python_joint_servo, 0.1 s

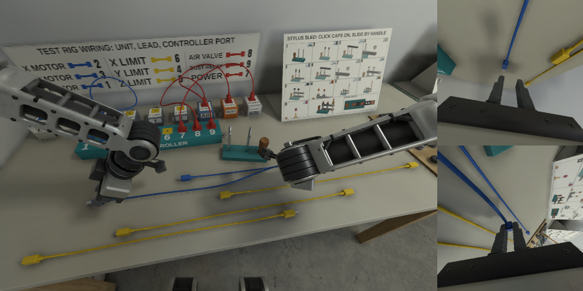R joints 94 37 -128 124 43 -97 24, 411 -254 49, 49 -53 -69, 78 -9 62, 13. L joints 105 31 -135 119 90 -96 6, 312 282 67, -17 68 -72, -97 -23 0, 26. Torso joints 367. Base. Head 0 48. Camera 119 0 458, 67 0 -74, 0 -100 0
right.servo_j([1.646, 0.643, -2.234, 2.172, 0.745, -1.685, 0.423])
right.gripper.move(0.013)
left.servo_j([1.839, 0.545, -2.351, 2.080, 1.567, -1.670, 0.112])
left.gripper.move(0.026)
torso.move(0.367)
base.move(0.000, 0.000, 0.000)
head.move(-0.001, 0.839)

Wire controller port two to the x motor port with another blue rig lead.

right.servo_j([1.595, 0.689, -2.212, 2.229, 0.595, -1.725, 0.666])
right.gripper.move(0.000)
